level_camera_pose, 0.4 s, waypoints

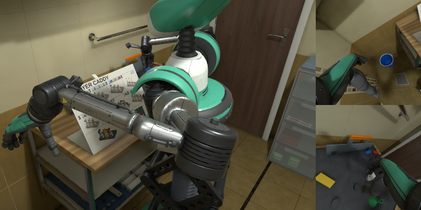R -55 658 1536, 1 100 0, 8 0 100, 44, tips 15 17 124, 23 76 126, 6 76 125, -10 40 66, -22 39 59. L -298 462 531, 1 100 0, 94 -1 -35, 96, tips 15 12 123, 21 -106 124, 4 -106 125, -12 -107 122, -28 -104 102. Base. Camera 797, 2 52 86, 100 -4 0
R486665634501600500508500600044t500500500i500500500m500500500r500500500l500500500 L425616383501600500594499465096t500500500i500500500m500500500r500500500l500500500 B500500500

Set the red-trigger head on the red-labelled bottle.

R503672649501600500556499583044i499500500
